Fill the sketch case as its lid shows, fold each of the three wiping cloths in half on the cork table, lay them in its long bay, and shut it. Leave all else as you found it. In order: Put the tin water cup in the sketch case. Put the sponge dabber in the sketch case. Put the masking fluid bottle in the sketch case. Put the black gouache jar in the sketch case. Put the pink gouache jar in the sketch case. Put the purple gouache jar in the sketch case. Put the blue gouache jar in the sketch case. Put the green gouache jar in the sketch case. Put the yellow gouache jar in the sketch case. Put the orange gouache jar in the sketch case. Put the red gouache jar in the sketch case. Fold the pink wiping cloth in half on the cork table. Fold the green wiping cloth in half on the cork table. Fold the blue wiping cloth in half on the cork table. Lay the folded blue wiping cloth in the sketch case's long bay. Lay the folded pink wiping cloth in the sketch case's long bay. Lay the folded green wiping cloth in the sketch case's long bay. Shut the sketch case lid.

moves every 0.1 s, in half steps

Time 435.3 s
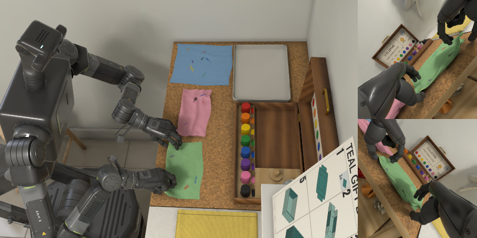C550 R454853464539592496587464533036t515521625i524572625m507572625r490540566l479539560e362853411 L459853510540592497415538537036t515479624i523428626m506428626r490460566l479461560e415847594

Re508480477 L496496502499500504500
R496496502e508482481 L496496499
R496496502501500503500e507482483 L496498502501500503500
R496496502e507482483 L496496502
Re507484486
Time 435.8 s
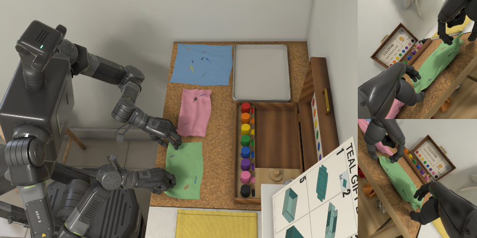C550 R453852464538592496588465533036t515521625i524572625m507572625r490540566l479539560e364848407 L459852510538593497414536537036t515479624i523428626m506428626r490460566l479461560e416847594

L497498501499500502500
R497498501
hold
hold
R499496502
hold
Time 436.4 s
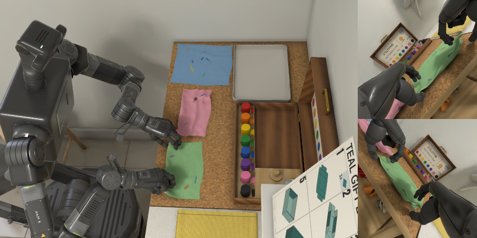C550 R453852464538593497588465533036t515521625i524572625m507572625r490540566l479539560e364847405 L459852510537593497414536537036t515479624i523428626m506428626r490460566l479461560e416847594

hold
R499494502499500502500 L499494502502500501500
R499488502499500504500 L496488502501500503500
R499480502500498507500 L499480502501500506500
R499474502502500508500e533476486 L499474502500500507500
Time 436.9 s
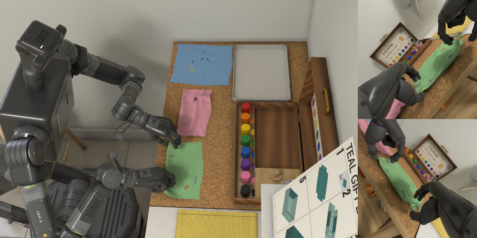C550 R453850465535594497589468533036t515521625i524572625m507572625r490540566l479539560e367846405 L458850510535594497413533537036t515479624i523428626m506428626r490460566l479461560e417846593

R502466501501500510500e545464479 L501468503502500511500
R506462499500502514500 L502462504500500514500
R512458500501502517500 L508458505502502516500
R516456501502502518500 L513456506501502517500
R519456500502502518500 L517456507502500518500
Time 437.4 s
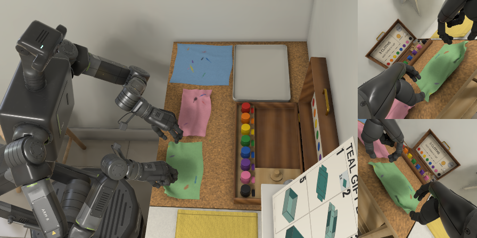C550 R455842464523597498593479531036t515521625i524572625m507572625r490540566l479539560e379840403 L460842511523597498410522538036t515479624i523428626m506428626r490460566l479461560e422842589

R520458499502502518500 L517458507501500517500
R520462499502502516500 L516462505502500516500
R516468501501502513500e544470505 L514470507501500513500
R511474502501502510500e534468499 L511474505501498510500
R506478502500502507500e525470495 L507480504500500507500
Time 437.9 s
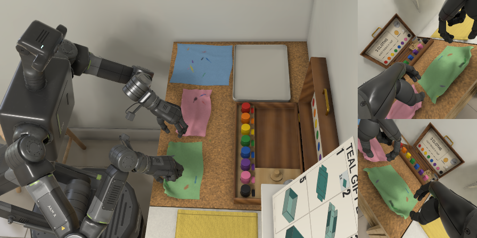C550 R459834464511599499595490530036t515521625i524572625m507572625r490540566l479539560e391833405 L463834512512599499408511538036t515479624i523428626m506428626r490460566l479461560e428837585

R504486501e514482497
hold
hold
hold
R496504499501500503500
R494508498
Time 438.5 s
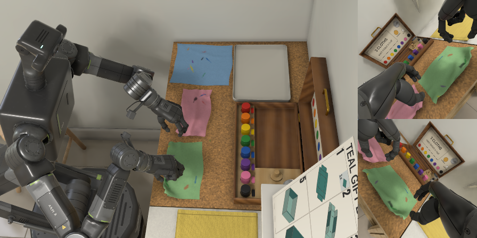C550 R459834464510599499595491529036t515521625i524572625m507572625r490540566l479539560e393831404 L464834512511599499408510538036t515479624i523428626m506428626r490460566l479461560e428836584

R493514496501500506500
R490520493500500507500
R488526492500500512500
R485532490500500512500
R485536490500500512500
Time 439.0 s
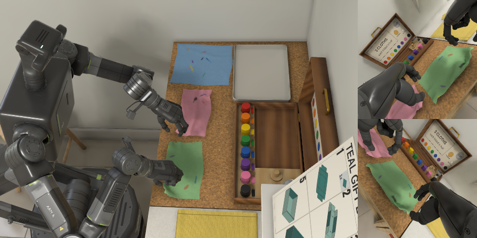C550 R457839462503600499596497529036t515521625i524572625m507572625r490540566l479539560e390831403 L464834512511599499408510538036t515479624i523428626m506428626r490460566l479461560e428836584

R483538489500500512500
R483540493500500512500
R483538493
R483538496499500504500e476516496
R483532496
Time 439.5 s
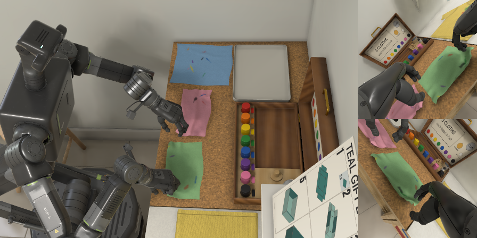C550 R453849460496600499596505529036t515521625i524572625m507572625r490540566l479539560e384833401 L464834512511599499408510538036t515479624i523428626m506428626r490460566l479461560e428836584

R486528500
R487520501
R489514502
R492508502
R497504501 L499498502
